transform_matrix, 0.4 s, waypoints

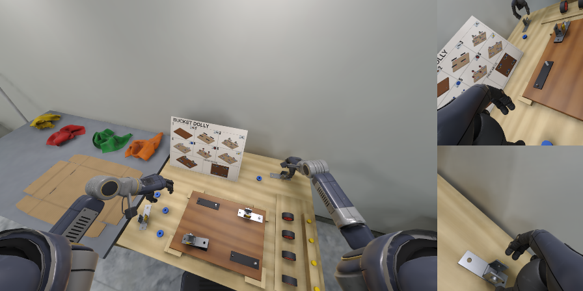R 527 -374 71, 0 0 -100, 99 -17 0, 51, tips 15 13 125, 24 80 125, 6 80 125, -10 40 66, -21 39 59. L 360 239 152, 0 0 -100, -64 76 0, 51, tips 15 -14 124, 24 -80 126, 7 -80 125, -10 -40 66, -21 -39 59. Base. Head 0 49. Camera 110 0 758, 66 0 -75, 0 -100 0
right matrix: 0.172 0.985 0.002 0.527 0.985 -0.172 0.005 -0.374 0.005 0.001 -1.000 0.071; gripper: 0.051; thumb: 0.015 0.013 0.125; index: 0.024 0.080 0.125; middle: 0.006 0.080 0.125; ring: -0.010 0.040 0.066; little: -0.021 0.039 0.059
left matrix: -0.765 -0.644 0.002 0.360 -0.644 0.765 0.003 0.239 -0.004 0.001 -1.000 0.152; gripper: 0.051; thumb: 0.015 -0.014 0.124; index: 0.024 -0.080 0.126; middle: 0.007 -0.080 0.125; ring: -0.010 -0.040 0.066; little: -0.021 -0.039 0.059
base: 0.000 0.000 0.000
head: 0.002 0.850

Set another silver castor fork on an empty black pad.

right matrix: 0.171 0.985 0.002 0.529 0.985 -0.171 0.004 -0.372 0.005 0.001 -1.000 0.040; thumb: 0.015 0.013 0.124; index: 0.024 0.079 0.125
left matrix: -0.765 -0.644 0.002 0.360 -0.644 0.765 0.003 0.239 -0.003 0.001 -1.000 0.152; index: 0.024 -0.079 0.126; ring: -0.010 -0.040 0.065; little: -0.021 -0.040 0.059
head: 0.000 0.849
